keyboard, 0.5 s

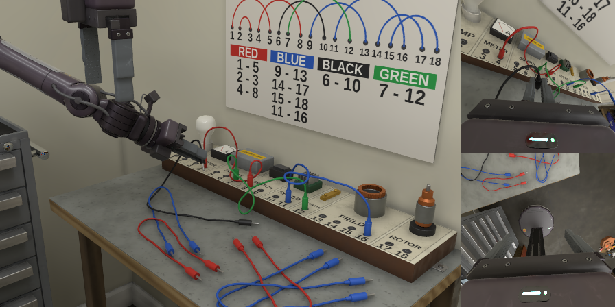R -157 133 634, 0 100 0, 52 0 -85, 110. L -72 396 1081, 78 52 35, 60 -49 -63, 12. Base. Camera 512, 0 34 94, 100 0 0

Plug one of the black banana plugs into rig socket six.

R> d1 L> d43 f9 w48 i29 e13 j4 x11
